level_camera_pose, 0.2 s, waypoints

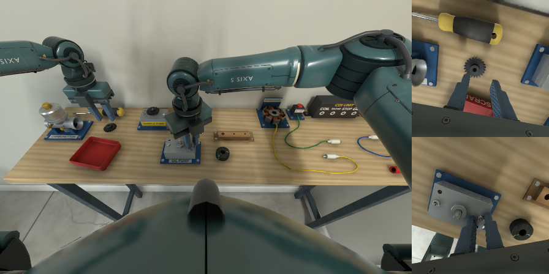R -42 378 297, 0 100 0, 83 0 56, 15. L -341 375 404, 1 100 -1, 100 -1 -1, 34. Base. Head 0 50. Camera 1335, 0 77 64, 100 0 0
R489595324500600500583500556015 L415594351501600499600499499034 B500500500 E500500

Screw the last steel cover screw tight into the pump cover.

R489595324500600500550500587015
